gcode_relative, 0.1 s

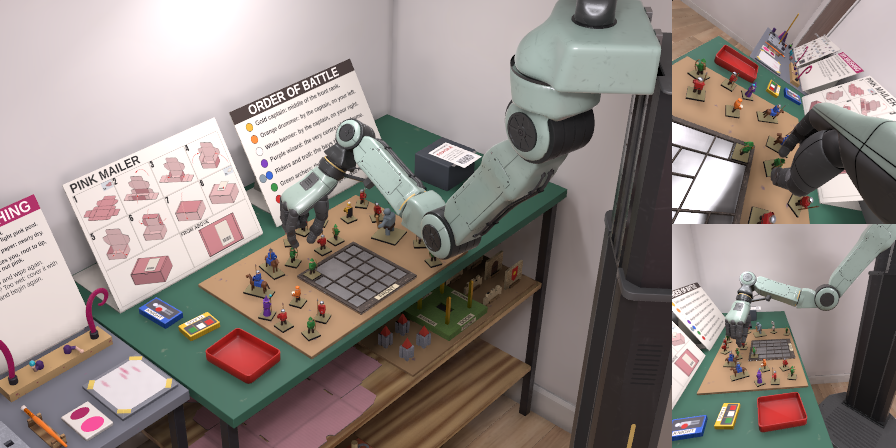R 546 -358 80, 9 -1 -100, 83 56 7, 8, tips 19 36 148, 21 76 150, 8 52 84, -13 48 79. Base. Camera 287 1518 1370, 8 -83 -55, -100 -9 -1

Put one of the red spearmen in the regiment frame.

G91 G1 X7.9 Y-16.6 Z-0.1 A2.4 B1.4 C-4.3 S8.9
M100 (middle) 0.0 0.0 1.7
